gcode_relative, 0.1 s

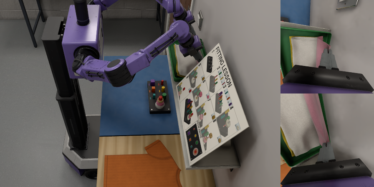R 615 -230 465, 58 0 -81, 81 0 58, 2. L 613 -31 466, 58 0 -81, 81 0 58, 2. Base. Camera 270 -1231 1367, 4 66 -75, 100 -4 2

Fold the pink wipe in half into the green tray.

T1 G91 G1 X-4.1 Y-0.7 Z-4.6 A0.0 B0.7 C0.0 S0.0
T2 G91 G1 X-3.8 Y0.3 Z-4.3 A0.0 B0.6 C0.4 S0.2
